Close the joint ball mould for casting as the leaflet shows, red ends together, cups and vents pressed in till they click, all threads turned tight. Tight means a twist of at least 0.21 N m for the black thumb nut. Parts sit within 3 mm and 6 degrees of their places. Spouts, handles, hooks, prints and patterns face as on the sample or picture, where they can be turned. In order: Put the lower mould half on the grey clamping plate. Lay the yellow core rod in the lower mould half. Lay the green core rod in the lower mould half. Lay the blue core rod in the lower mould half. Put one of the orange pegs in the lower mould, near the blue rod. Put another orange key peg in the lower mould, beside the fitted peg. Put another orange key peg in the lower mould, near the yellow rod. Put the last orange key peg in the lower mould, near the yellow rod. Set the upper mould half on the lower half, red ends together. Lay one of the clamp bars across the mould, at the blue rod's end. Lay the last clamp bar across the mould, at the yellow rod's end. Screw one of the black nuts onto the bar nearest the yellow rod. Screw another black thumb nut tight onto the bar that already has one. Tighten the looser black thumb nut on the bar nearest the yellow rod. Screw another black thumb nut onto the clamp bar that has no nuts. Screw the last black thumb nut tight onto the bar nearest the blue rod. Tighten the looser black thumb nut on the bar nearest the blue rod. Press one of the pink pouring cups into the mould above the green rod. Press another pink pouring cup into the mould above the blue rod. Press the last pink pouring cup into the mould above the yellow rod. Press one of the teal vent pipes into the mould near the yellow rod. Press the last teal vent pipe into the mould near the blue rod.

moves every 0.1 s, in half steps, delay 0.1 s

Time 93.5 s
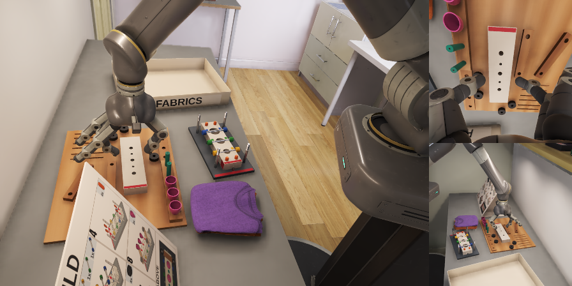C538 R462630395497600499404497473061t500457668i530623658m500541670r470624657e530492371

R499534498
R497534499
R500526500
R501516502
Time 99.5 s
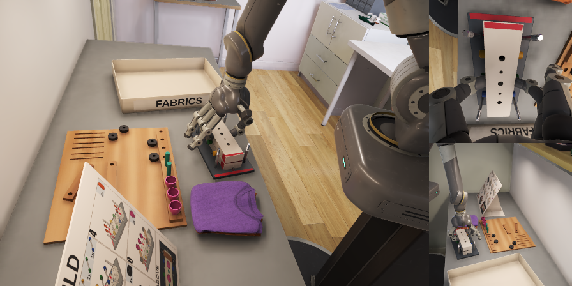C538 R522633425495600498407495465048t500463663i530603674m500534667r470594676e555474397

hold
hold
R500500500t500524491m500462480
R500502500t500510497i500502499m500482494
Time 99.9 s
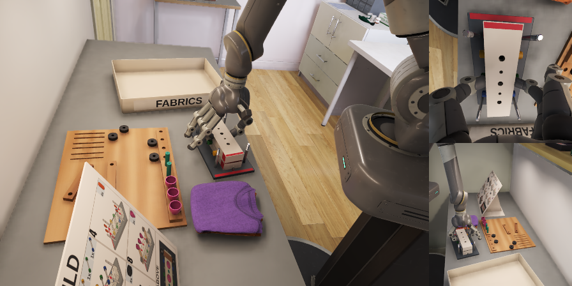C538 R522633425495600498407495465049t500462664i530603674m500534667r470594676e555474397

Rt500499501i500501500m500500501
Rt500499503m500501504
Rt500497506m500501506
R500504500499500503500i500499500
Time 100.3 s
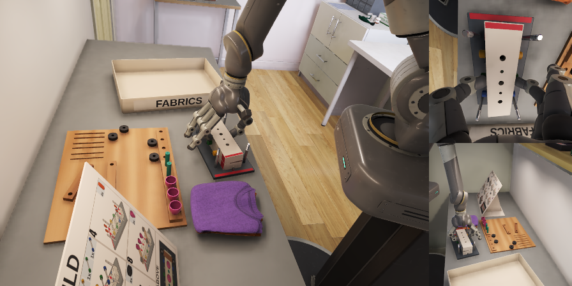C538 R522633425495600498407495465052t500462664i530603673m500538670r470594676e555474397

Rt500496506i500502499m500500503r500504498
Ri500501500
Rt500495503i500500501
R500510500i500501499m500499501
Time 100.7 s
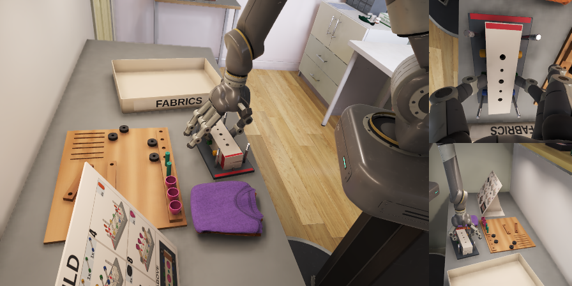C538 R522632425495600498407495465053t500463668i530604673m500539674r470597675e555474397

R499508498
R499502498t500496501
R499492498
R500474500t500498501i500505497
